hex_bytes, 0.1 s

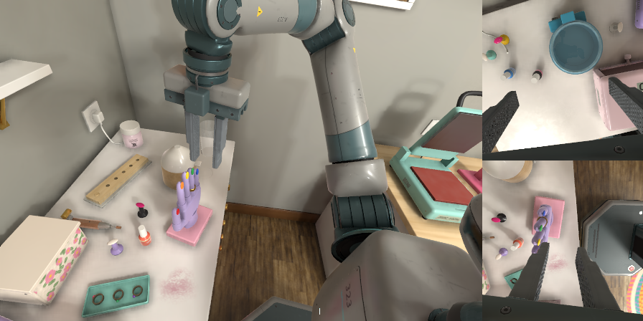R -36 302 335, 0 100 0, 95 0 -32, 38. L -341 324 -227, 0 100 0, 20 0 98, 128. Base. Camera 593, 8 67 74, 99 -12 0

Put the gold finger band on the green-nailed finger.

done
